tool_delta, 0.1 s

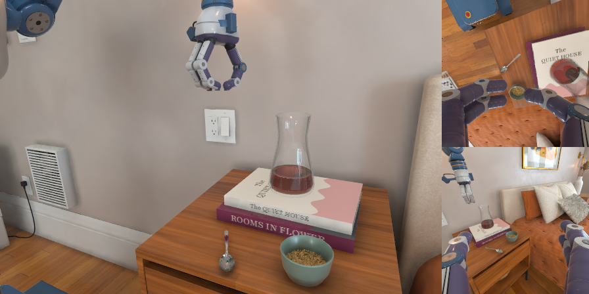R -227 20 226, 92 13 38, 38 -1 -92, 126, tips 0 -75 146, 12 74 147, -12 74 147. L -3 50 559, -1 99 -11, 73 8 68, 21, tips 0 20 129, 12 -18 131, -12 -18 131. Camera 361, -1 28 96, 100 4 0

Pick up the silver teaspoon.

R500500500 L490491512501499529500t500500500i500500500m500500500
